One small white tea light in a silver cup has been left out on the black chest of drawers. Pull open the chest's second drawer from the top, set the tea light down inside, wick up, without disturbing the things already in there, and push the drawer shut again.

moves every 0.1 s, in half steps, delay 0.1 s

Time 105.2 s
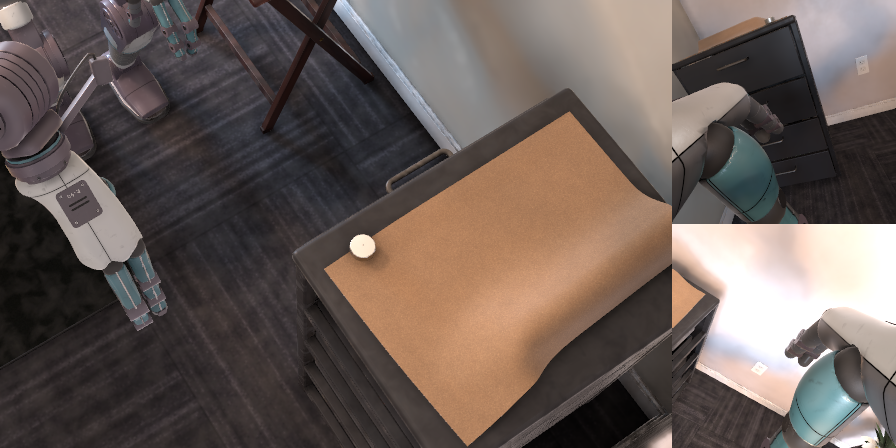C568 R441772350500600500555500416119t521486652i530630654m506630655e325770386 L428885499506592461430532564119t522514652i530370654m506370654e340818627

hold
R500500500504500499500t500503501i500497501m500496500
R500500500507500495500t500507501i500493501m500493500
R501496504515498490500t500510501i500490501m500490500
R503494512524496486500t500511500i500490500m500489500
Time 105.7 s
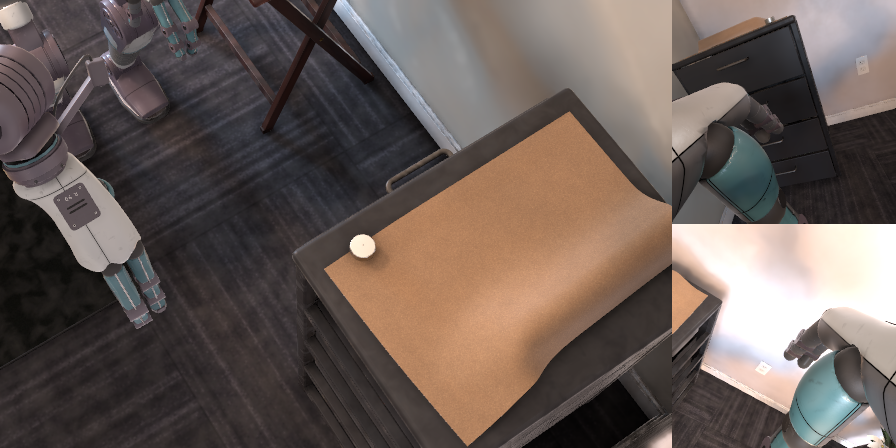C568 R441772351502600504555502417113t521492653i530624655m506625654e325770386 L428885499506592461430532564119t522514652i530370654m506370654e340818627

R508490525536496481500t500510500i500490500m500489500
R515490537547496477500t500510500i500490500m500489500
R519488548553498476500t500511500i500489500m500489500
R524490555556498479500t500512500i500490500m500489500
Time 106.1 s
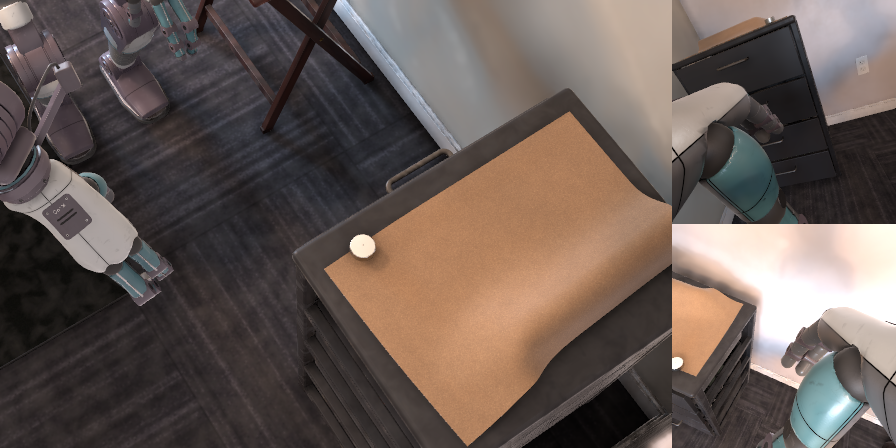C568 R444770358516593533559517421086t521504653i530611655m506611654e325774386 L428885499506592461430532564119t522514652i530370654m506370654e340818627

R528494560559498485500t500512500i500490500m500489500
R532500565558498489500t500511500i500490500m500489500
R536504568558498494500t500510500i500489500m500489500
R537508571559498498500t500509500i500489500m500489500
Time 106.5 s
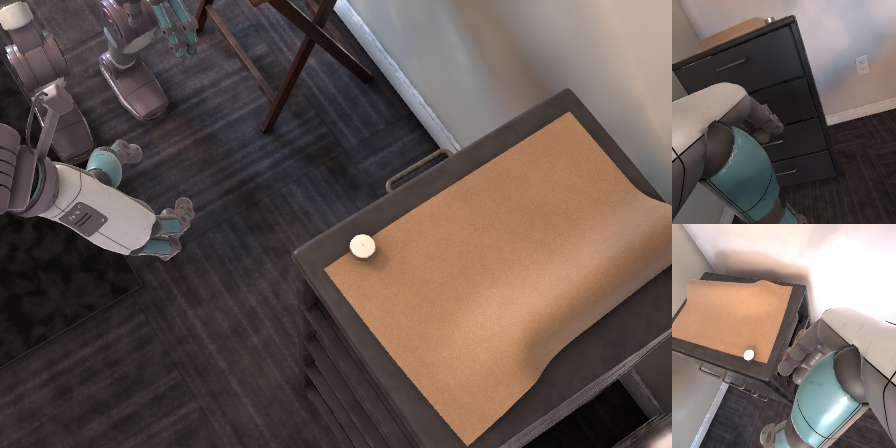C568 R451768376524565572563546437056t521520653i530596655m506596655e332784387 L428885499506592461430532564119t522514652i530370654m506370654e340818627

R540514572559498502500t500509500i500489500m500489500
R543522575557498507500t500509500i500494500m500495500
R546530576554500515500t500498500i500498500m500499500
R548534576551500518500t500502499i500496499m500498499
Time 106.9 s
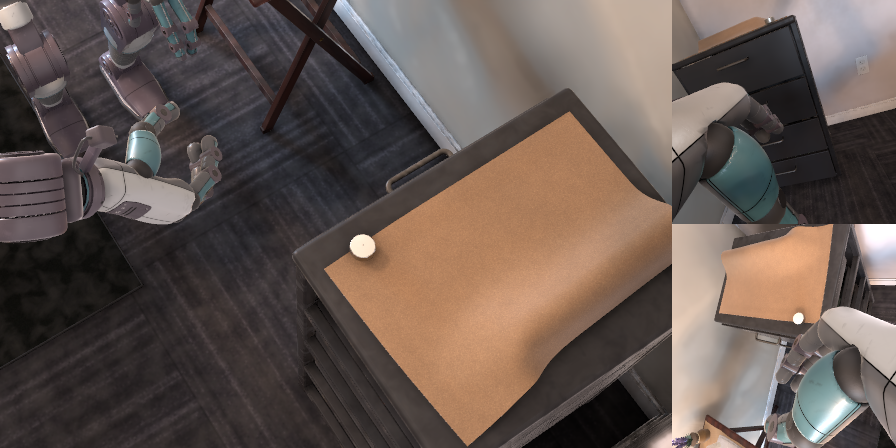C568 R459770391522535591561568459037t521529653i530586655m506586655e339791389 L428885499506592461430531564119t522514652i530370654m506370654e340818627

R550540577548500524500t500501500i500498500m500498500
R550550577546502529500t500504500
R551556572539506532500t500500501m500501500
R551562568534508536500t500505499i500496499m500498499
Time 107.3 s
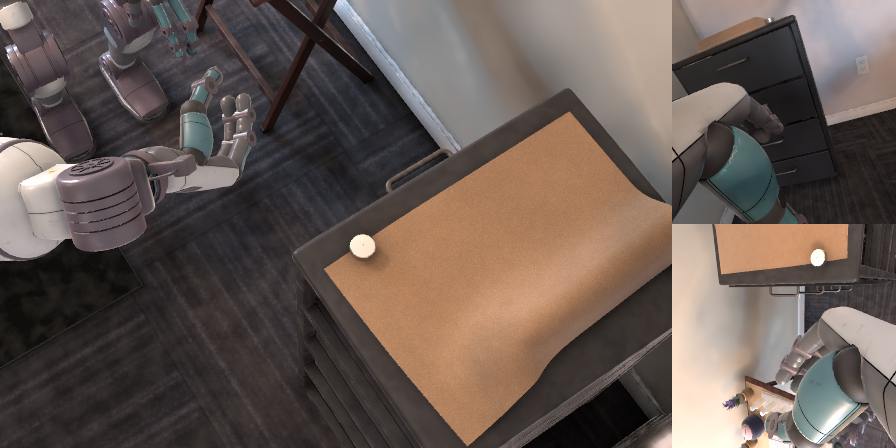C568 R471779410520503598542590488035t522530653i530584655m506585654e351803394 L428885499506592461430531564119t522514652i530370654m506370654e340818627

R550568564529510540500t500501500i500500499m500499500
R546574561525512542500t500502500i500501500
R544576556519516542500
R544578551515518543500
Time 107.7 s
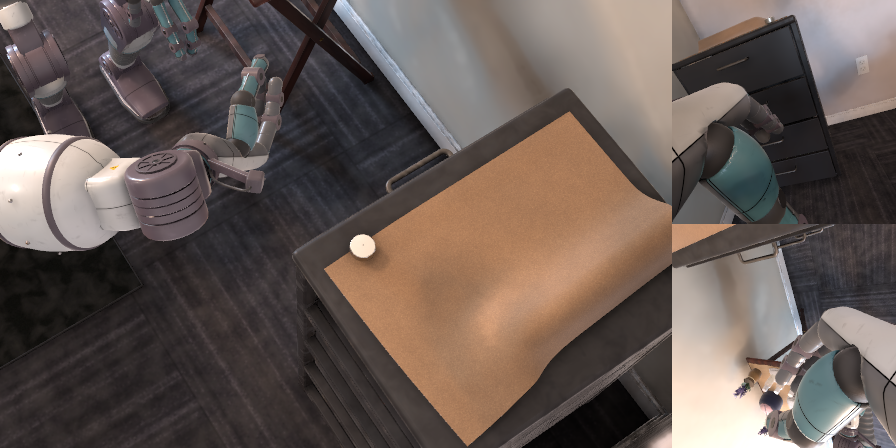C568 R481792422528492596516599504033t522531653i530584654m506584654e356808398 L428885499506592461430531564119t522514652i530370654m506370654e340818627

R541580544512522545500
R539582538507526545500
R538584534505528543500
R536584531502530542500
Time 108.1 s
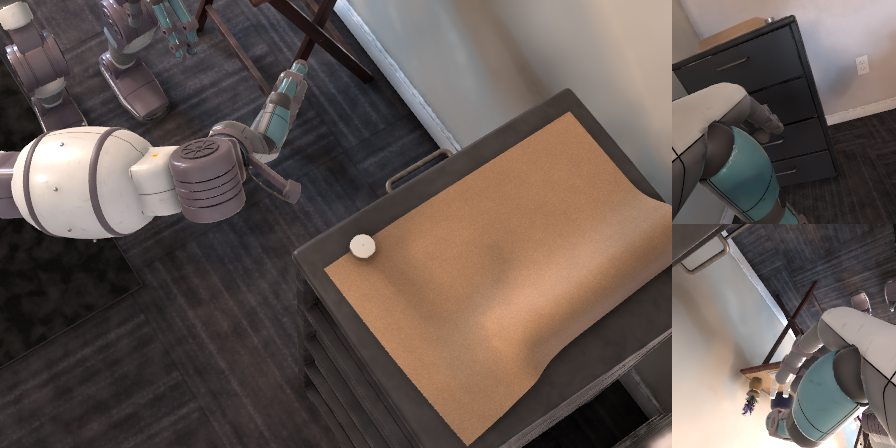C568 R491810431547497588484598512032t522532653i530585655m506584654e360812400 L428885499506592461430532564119t522514652i530370654m506370654e340818627

R533584528499534541500
R531584524497536542500
R530584520497538540500
R531582518495540536500
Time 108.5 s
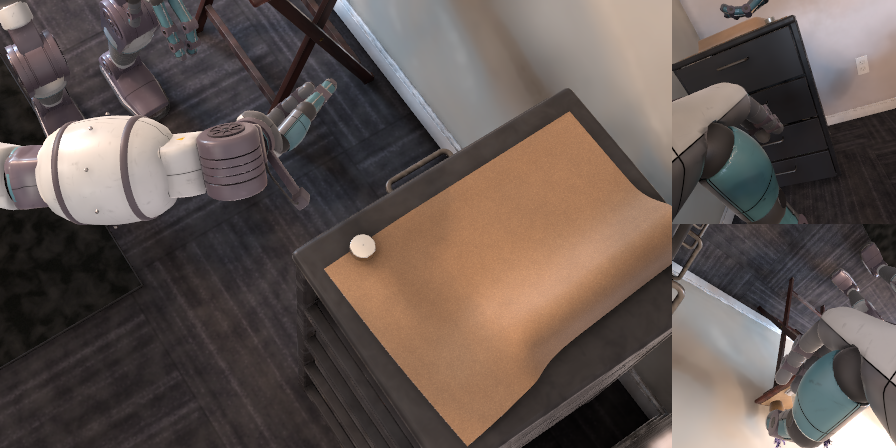C568 R499830436566514574459589520032t522532653i530585655m506584654e363815402 L428885499506592461430532564119t522514652i530370654m506370654e340818627

R530584516493540535500
R529584514493542535500
R529582512492546533500
R528582510489546530500
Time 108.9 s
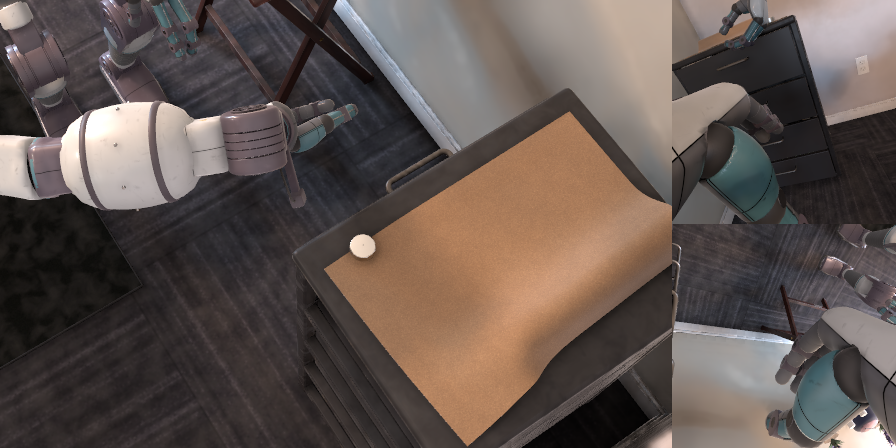C568 R506849439579536550445577532032t522532653i530585655m506584654e367816404 L428885499506592461430532564119t522514652i530370654m506370654e340818627

R528582506488546529500
R528584506487548527500
R527584504484548526500
R527582504484550524500
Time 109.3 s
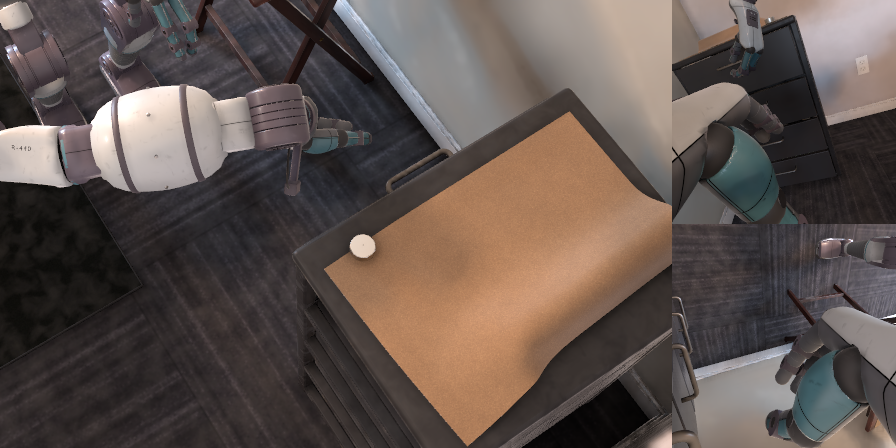C568 R512868439581556517443569545032t522532653i530585655m506584654e374818408 L428885499506592461430532564119t522514652i530370654m506370654e340818627

R529582501483550522500
R530582499482550520500
R527574498481548518500
R523564497482542514500
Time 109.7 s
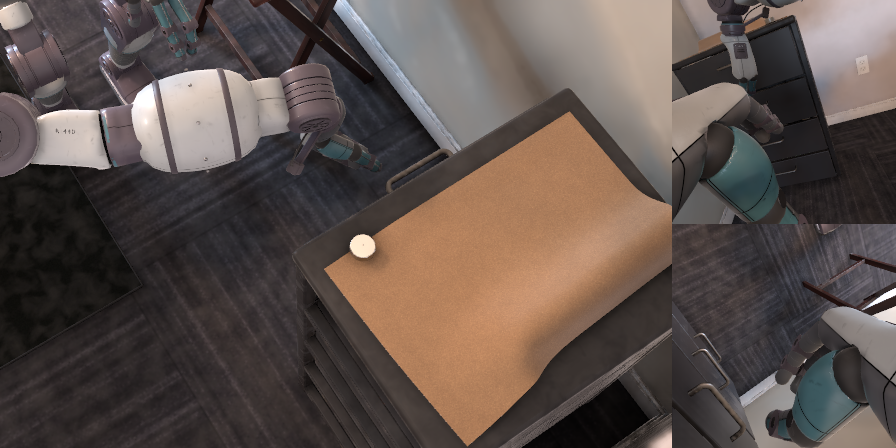C568 R518887437571568481451567556032t522532653i530585655m506584654e386820415 L428885499506592461430532564119t522514652i530370654m506370654e340818626

R519550494485534510500
R515538494488528507500
R512528493491518506500
R509520494
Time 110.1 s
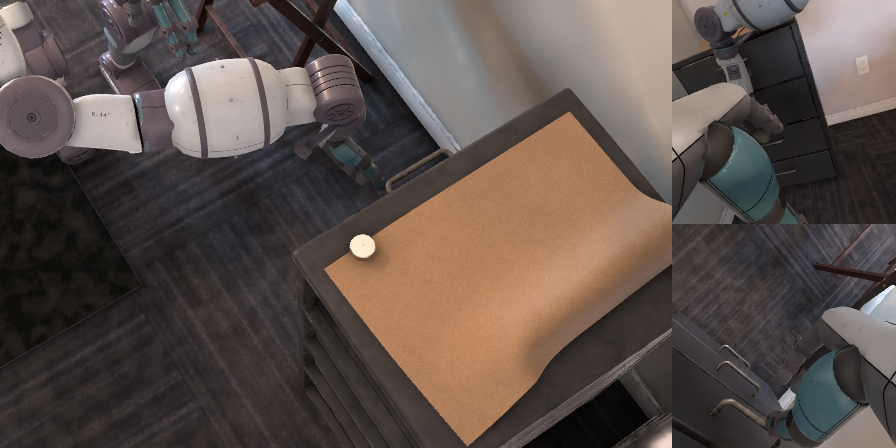C568 R522897435558570458460570560032t522532653i530585655m506584654e396822424 L428885499506592461430532564119t522514652i530370654m506370654e340818626

R505512496498502501500
hold
hold
R500500500
R505506496
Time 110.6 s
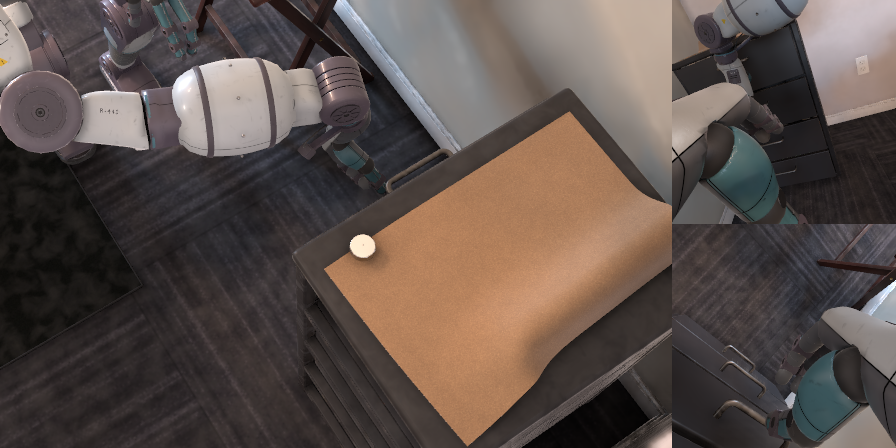C568 R523900435557569456461570560032t522532653i530585655m506584654e399823426 L428885499506592461430532564119t522514652i530370654m506370654e340818627

R511512491
R521524483e523486510
R530534477e534482514
R533536474e538490524
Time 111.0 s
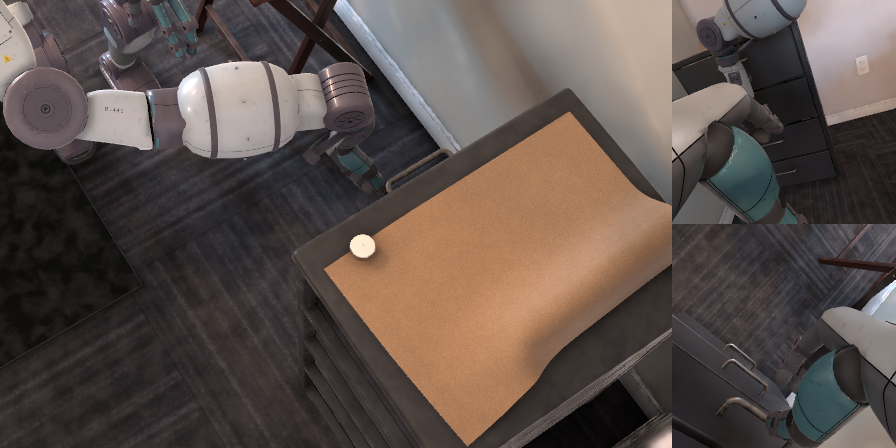C568 R525903433557570456461570560032t522532653i530585655m506584654e402822428 L427885499506592461430532564119t522514652i530370654m506370654e340818627

R531536475t500502500i500498500m500498500
R528530478t500505500i500495500m500495500
R521524483i500495500
R514514488t500505500i500494500m500495500
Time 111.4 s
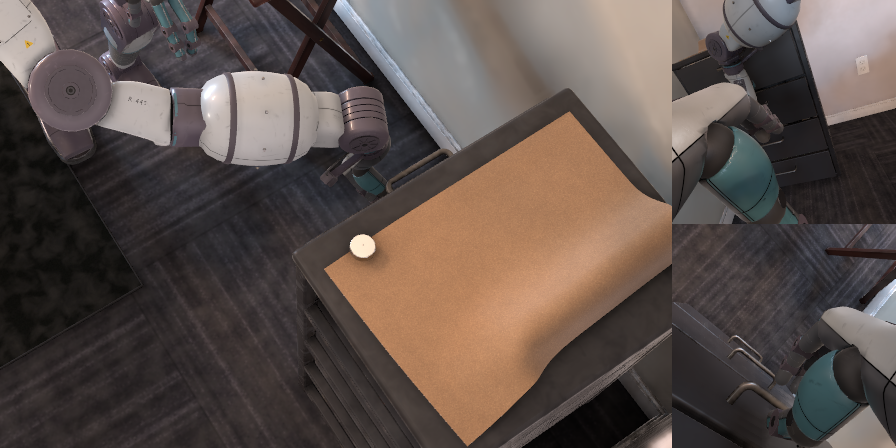C568 R532911427557570456460570560029t522534653i530583655m506582654e409821434 L428885499506592461430532564119t522514652i530370654m506370654e340818627

R509508494t500504500i500495500m500496500
R503504497t500502499i500498499m500499499
Rt500506498i500496498m500498499
Rt499499500i500499500m500501500
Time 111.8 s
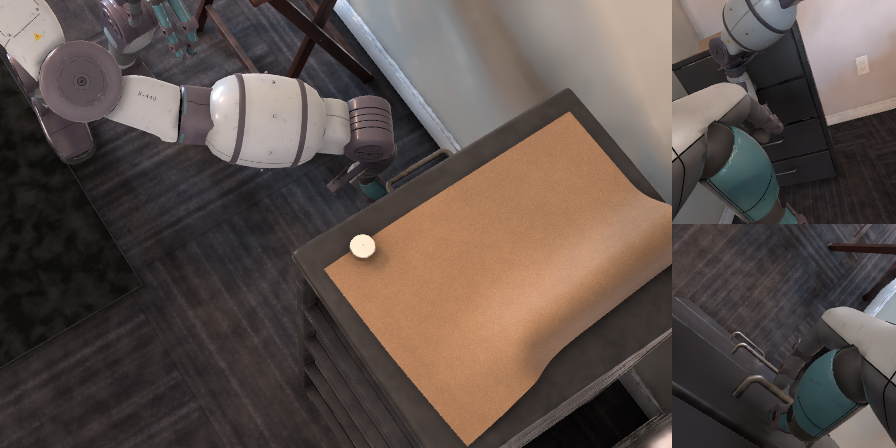C568 R534913426557570456460570560017t522539653i530576654m506577654e412820437 L428885499506592461430532564119t522514652i530370654m506370654e340818627

Rt500502500i500498500m500499500
Rt500497501i500503501m500500501
Rt500502501i500499501m500496501
Rt500503501i500497501
Rt500504500i500495500m500495500
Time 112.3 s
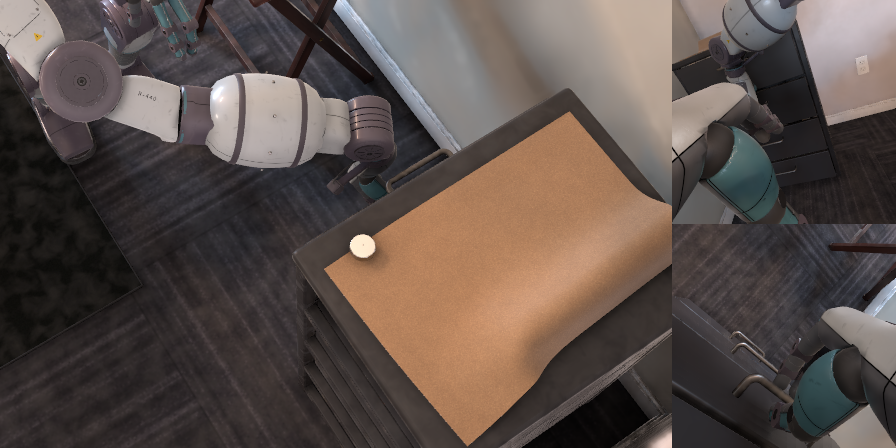C568 R534913426557570456460570560015t522540653i530576655m506575655e412820437 L428885499506592461430532564119t522514652i530370654m506370654e340818627

Rt500506500i500493500m500499500
Rt500506499i500498499
Rt500505500i500499499m500500499
Rt500502499i500494498m500497499
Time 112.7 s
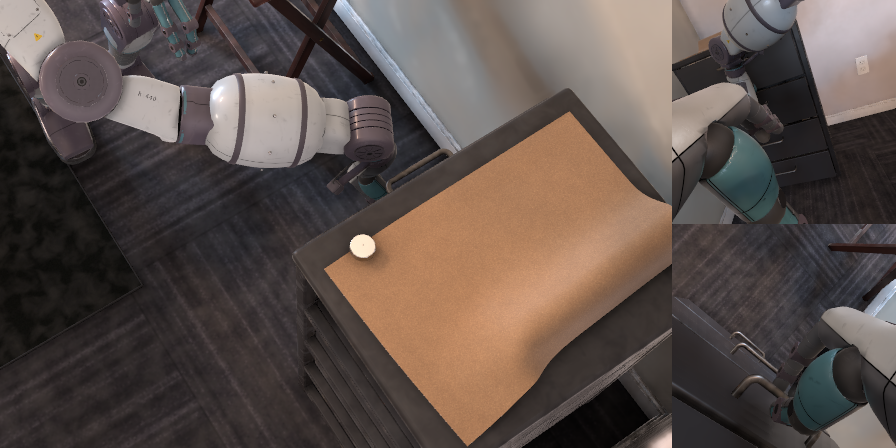C568 R534913426557570456460570560008t522546653i530573655m506574655e412820437 L428885499506592461430532564119t522514652i530370654m506370654e340818627

Rt500505498i500490498m500495498
Rt501509497i500488497m500494498
Rt501511496i499488496
Ri499489496
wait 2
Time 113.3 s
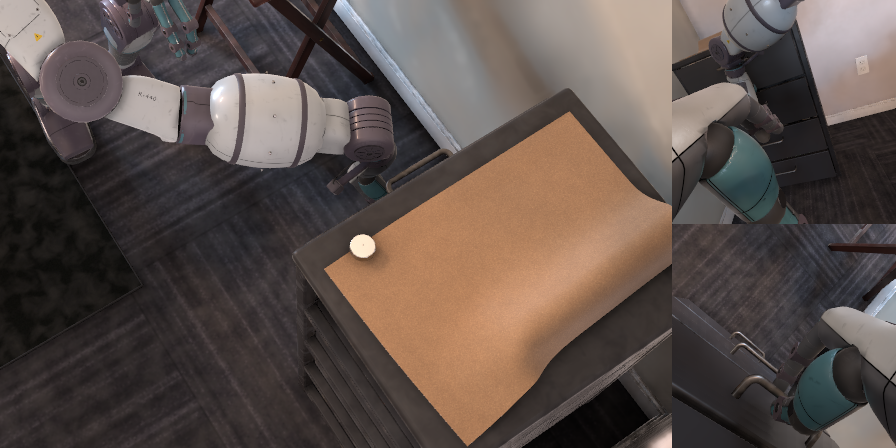C568 R534913426557570456460570560005t522546653i530571655m506572655e412821437 L428885499506592461430532564119t522514652i530370654m506370654e340818627

R497498503
R494498511
R486498523
R476498538
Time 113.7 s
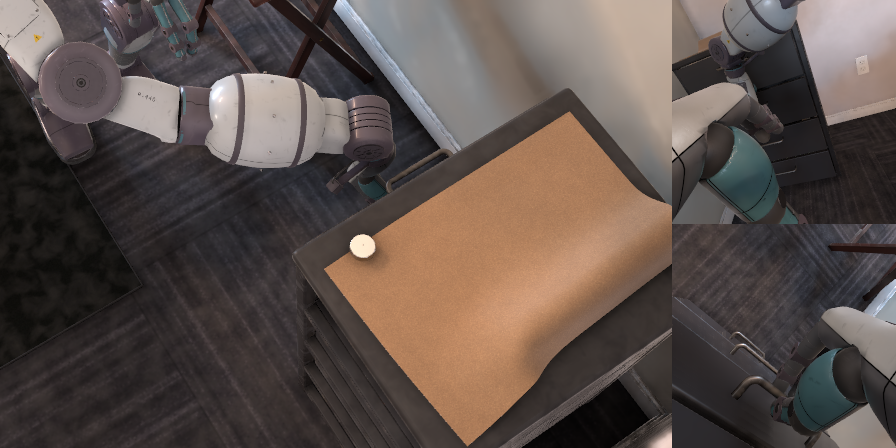C568 R534913426557570456461570560005t521546653i530571655m506571654e412821437 L428885499506592461430531564119t522514652i530370654m506370654e340818627

R468500549
R461500559
R453500571
R447500582
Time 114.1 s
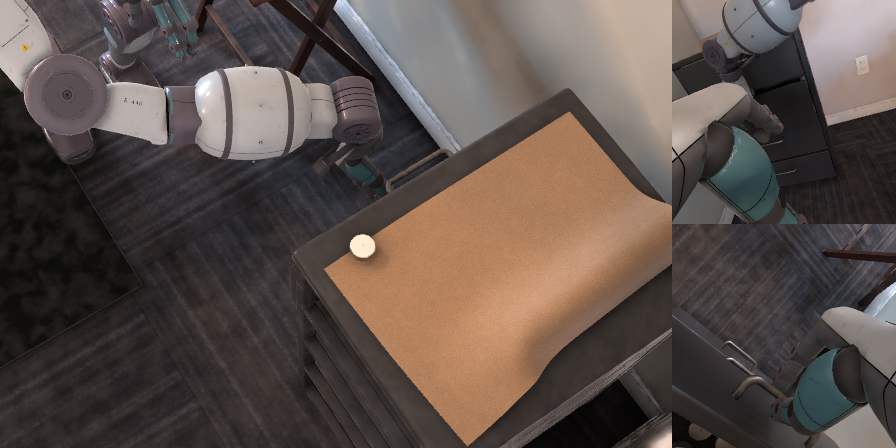C568 R527913436557569456461570560005t521545653i530570655m506571654e405824433 L428885499506592461430531564119t522514652i530370654m506370654e340818627

R444500585
R444500585
R445500583
R446502580
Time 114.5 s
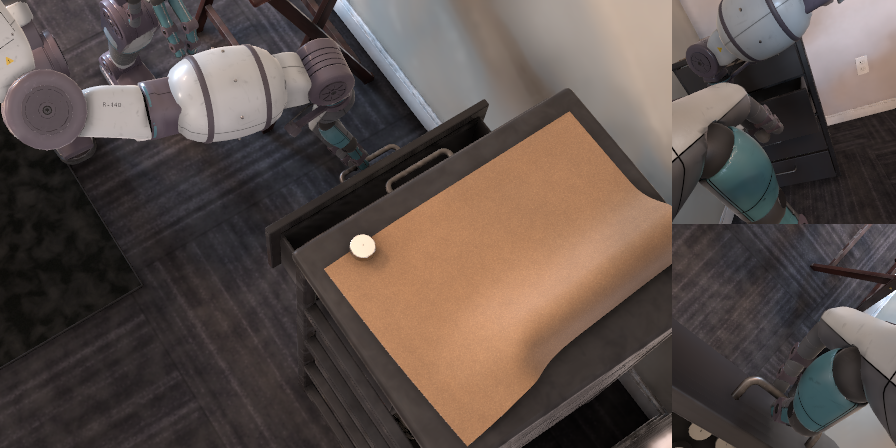C568 R516913454557569456461570559005t521545653i530570655m506571654e397829430 L428885499506592461430531564119t522514652i530370654m506370654e340818627

R452502573
R458500562501500502500
R466502548t502513496i500492497m500499499e490508502
R473502539t501509498i500494498m500499500
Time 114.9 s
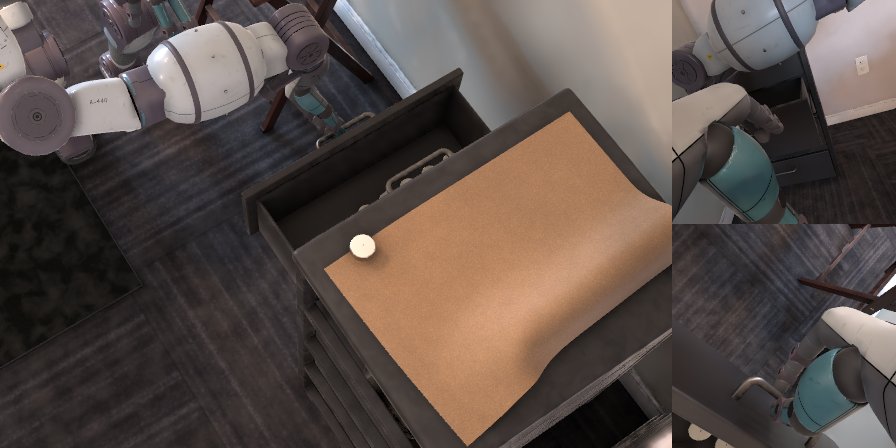C568 R505913470557569456461570560005t521545653i530570655m506570654e391834431 L428885499506592461430532564119t522514652i530370654m506370654e340818627

R482500525t500503499i500498499
R489500515t500500499i500501500m500501500
Rt500500499
R499500503t501501500i500502500m500502500
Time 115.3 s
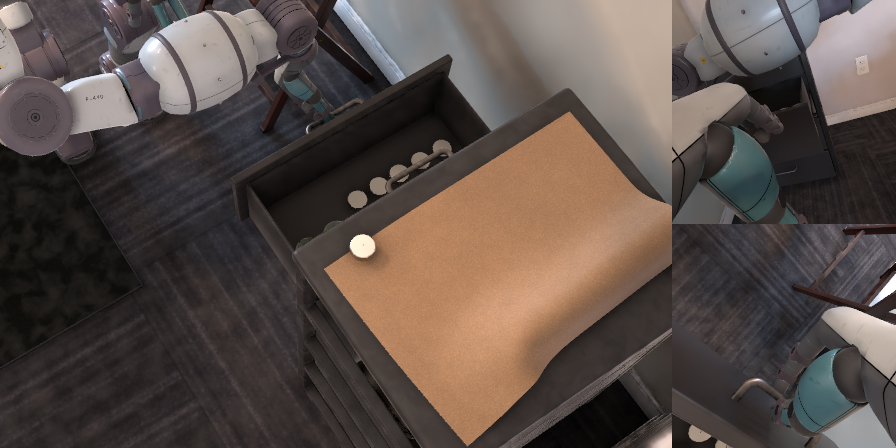C568 R501913475557569456461570560008t521542653i530570655m506570654e390835431 L428885499506592461430532564119t522514652i530370654m506370654e340818627

R500500500t501501500m500502500
Rt501499500i500504500m500503500
Rt501495499i500508500m500507500
Rt501491499i500511500m500510500
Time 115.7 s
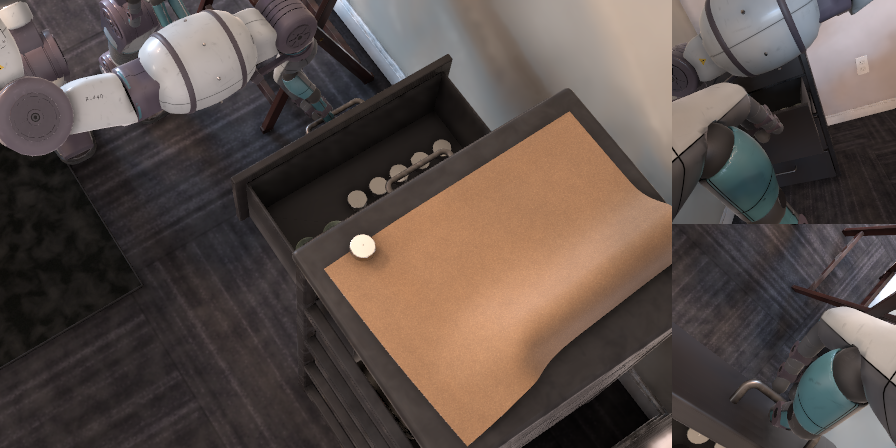C568 R501913476557570456461570560015t521540653i530574655m506575654e390835431 L428885499506592461430532564119t522514652i530370654m506370654e340818627

Rt500491500
Rt500495500
R500500500t500499501m500502501
R498498501t500501500
R493490505
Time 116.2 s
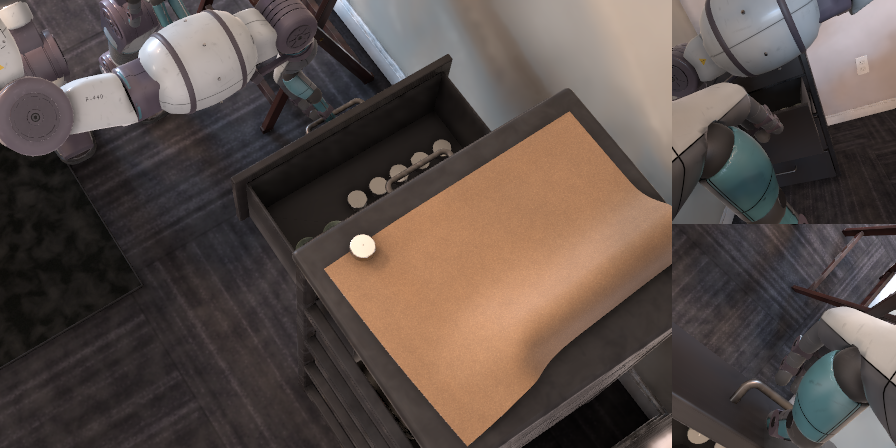C568 R501913475557570456461570560031t521532653i530583655m506583654e390835431 L428885499506592461430532564119t522514652i530370654m506370654e340818627

R485476506
R476456505502500499500
R476436494508506499500t500497500i500503500m500502500
R481418475519520499500t500494500i500506500m500506500
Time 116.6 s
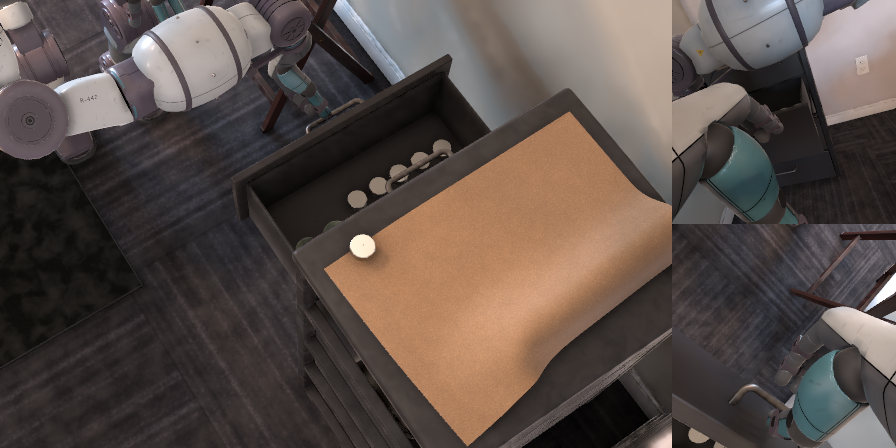C568 R497906477557570457461569561030t521533653i530583655m506584655e387834427 L428885499506592461430532564119t522514652i530370654m506370654e340818627

R488410460529528497500t500491500i500509500m500509500e458484461
R497410445535532497500t500489500i500510500m500510500e458484461
R505414438536534498500t500492500
R509416432535536501500i500504500
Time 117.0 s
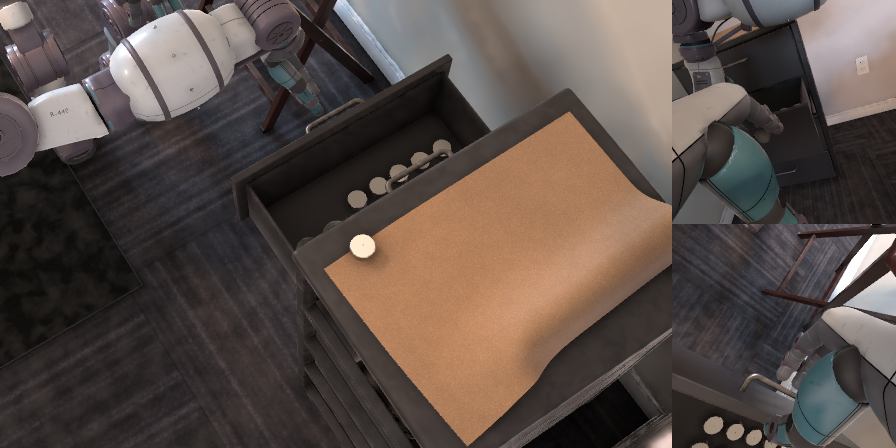C568 R495887467550578462477554581051t521523653i530594655m505594655e378831419 L428885499506592461430532564119t522514652i530370654m506370654e340818627

R512418428535536501500
R515420425533536502500
R518422422532536504500
R520422421530536505500
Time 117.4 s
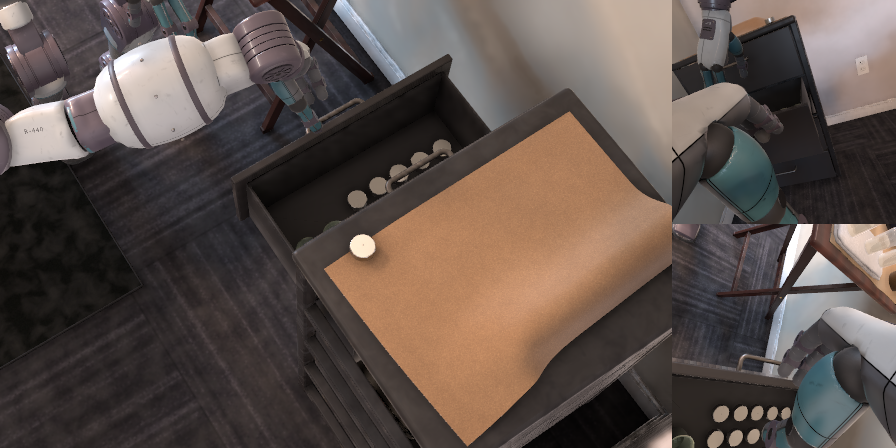C568 R497872454541586470498534594056t521520653i530596655m505596655e375828416 L427885499506592461430532564119t522514652i530370654m506370654e340818627

R521424418530536505500
R520426416528536506500
R522426416525536507500
R524428415523536510500
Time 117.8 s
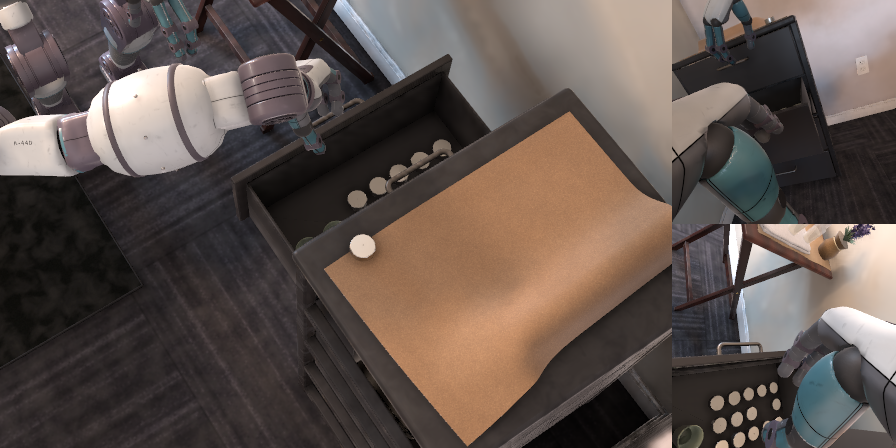C568 R500855437530594481522513597056t521520653i530596655m505596655e375823412 L428885499506592461430532564119t522514652i530370654m506370654e340818627

R526430414522534511500
R525430412519536510500
R527430412517538510500
R526436410515538511500
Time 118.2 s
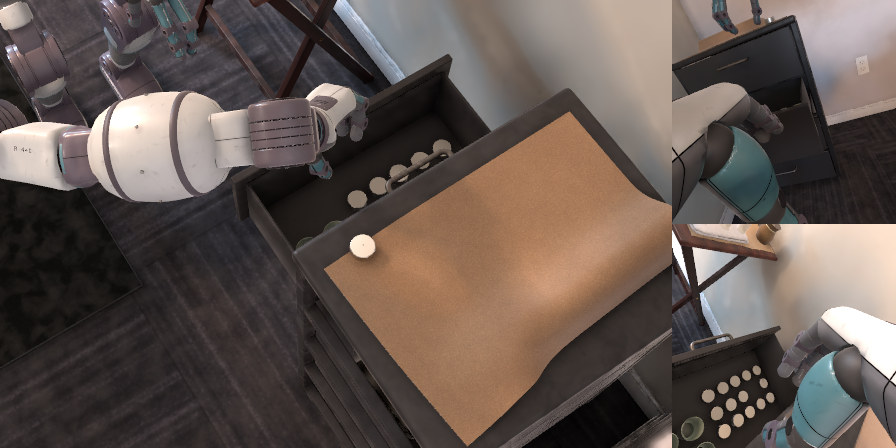C568 R505840419518598491547500588056t521520653i530596655m505596655e381814409 L428885499506592461430532564119t522514652i530370654m506370654e340818627

R527440407513538512500
R528448404509538511500
R529460406506538510500
R525484417504536511500
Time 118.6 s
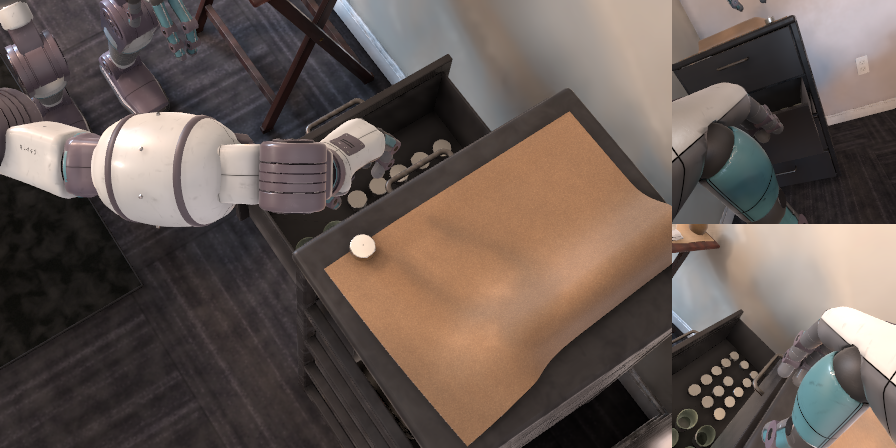C568 R512826396506600499573496569056t521520653i530596655m505596655e391798406 L428885499506592461430532564119t522514652i530370654m506370654e340818627

R521508433501530508500
R515530457497518503500
R506538478496508501500
R503532492
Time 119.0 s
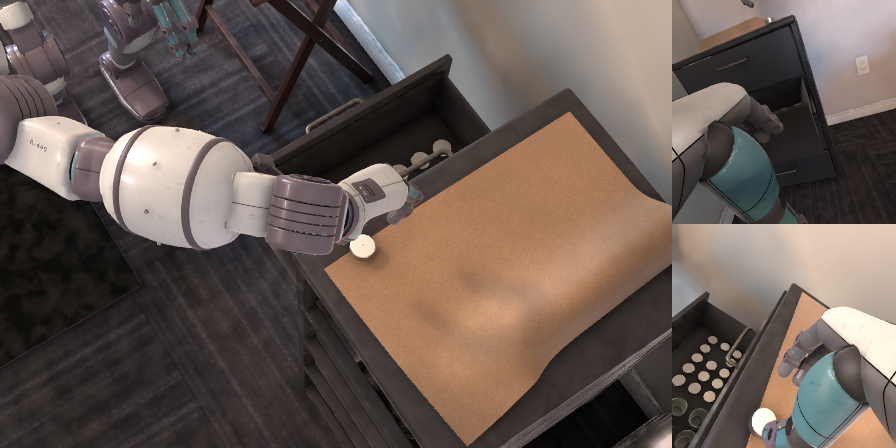C568 R515827385500600501584499555056t521520653i530596655m505596655e394794407 L428885499506592461430532564119t522514652i530370654m506370654e340818627

R501520497
hold
hold
hold
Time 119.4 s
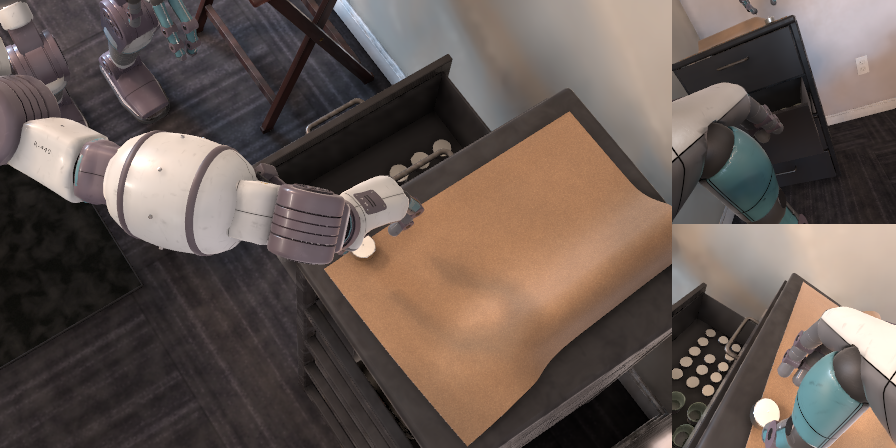C568 R515832384500600500584500554056t521520653i530596655m505596655e395795407 L428885499506592461430532564119t522514652i530370654m506370654e340818627

R500502500
hold
hold
R497504499
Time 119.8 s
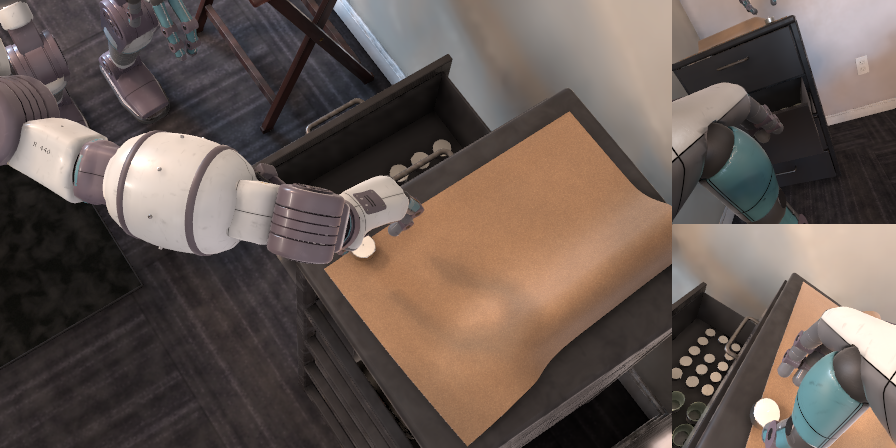C568 R515832384500600500584500554056t521520653i530596655m505596655e395795407 L428885499506592461430532564119t522514652i530370654m506370654e340818627

R495510498
R493518499
R493522499
R497518499
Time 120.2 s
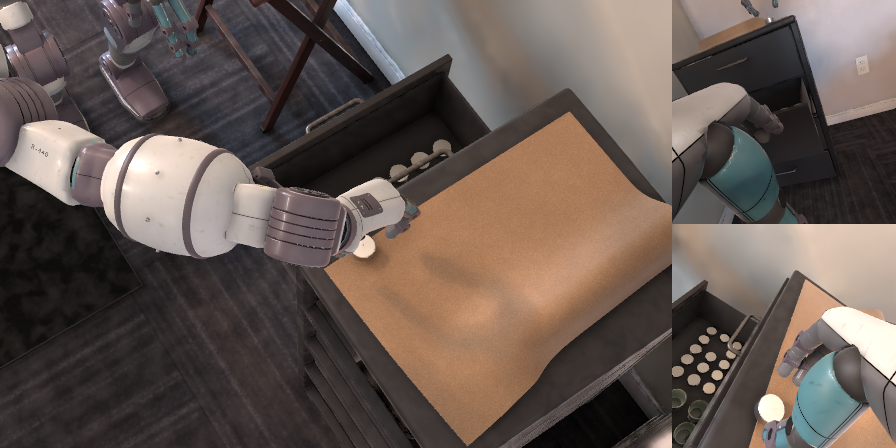C568 R514835383500600500584500554056t521520653i530596655m505596655e393797407 L428885499506592461430532564119t522514652i530370654m506370654e340818627

R500512500
hold
hold
hold
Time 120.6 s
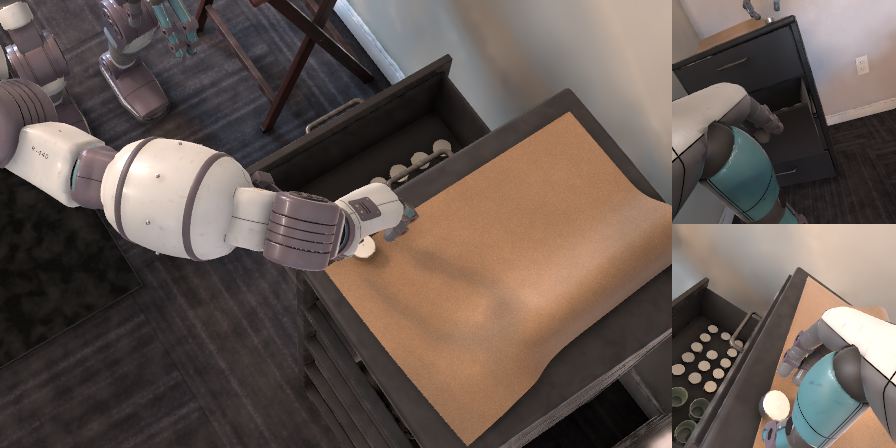C568 R514837383500600500584500554056t521520653i530596655m505596655e393798408 L428885499506592461430532564119t522514652i530370654m506370654e340818627

hold
R500504500
R500506500
R500508500
R500510500
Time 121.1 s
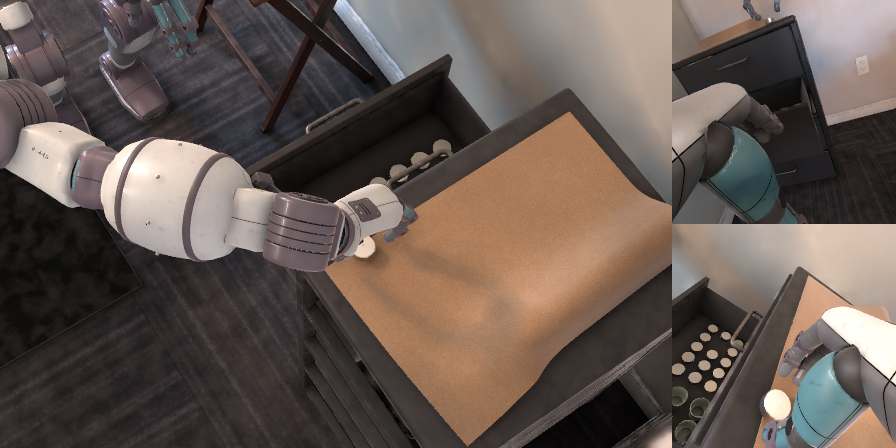C568 R514838383500600500584500554056t521520653i530596655m505596655e393798408 L428885499506592461430532564119t522514652i530370654m506370654e340818627

R500512500
R500512500
R500512500
R500510500
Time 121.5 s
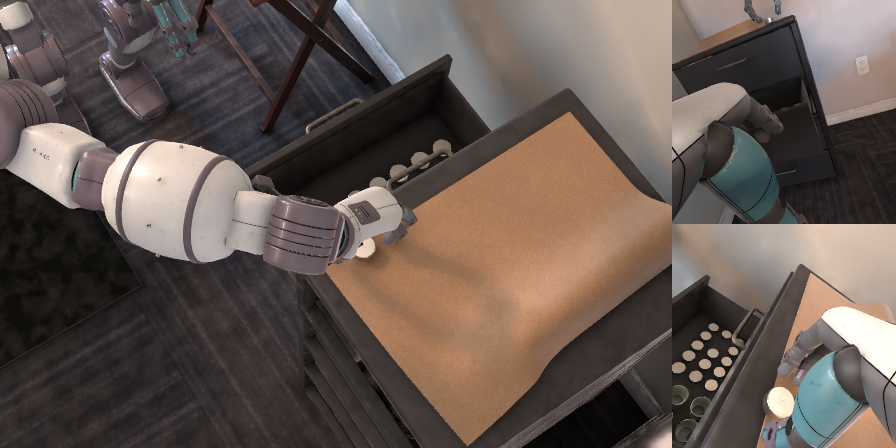C568 R514841383500600500584500554056t521520653i530596655m505596655e393799408 L428885499506592461430532564119t522514652i530370654m506370654e340818627

R500508500
R500506500
R500506500
R500506500
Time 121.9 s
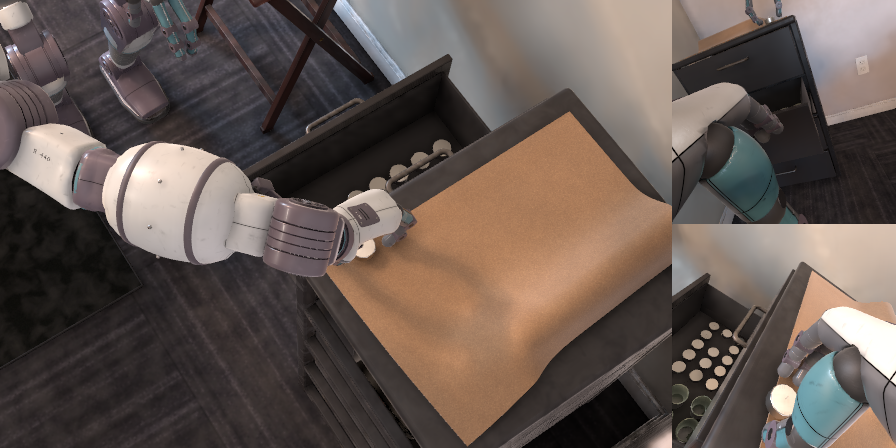C568 R514842383500600500584500554056t521520653i530596655m505596655e393800408 L428885499506592461430532564119t522514652i530370654m506370654e340818627

R500508500
R500508500
R500500500m500501500
hold
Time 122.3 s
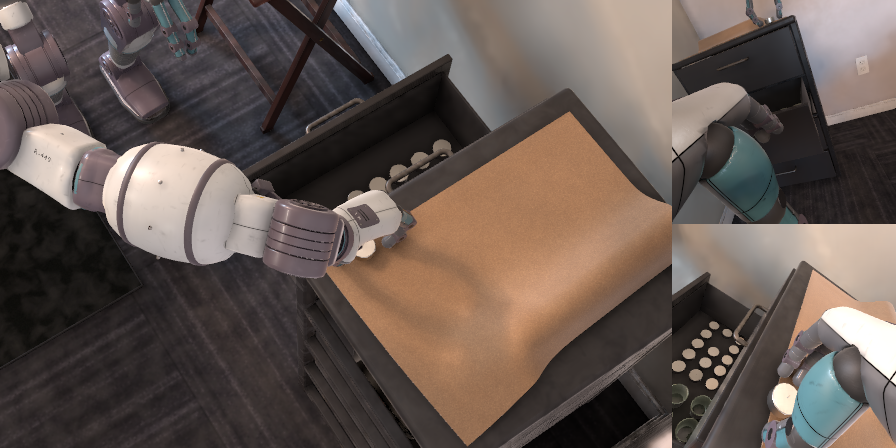C568 R514843383500600500584500554056t521520653i530596655m506596655e393801408 L427885499506592461430532564119t522514652i530370654m506370654e340818627

hold
hold
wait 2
R500498500t500501500i500499500m500499500
Rt500504500i500496500m500496500
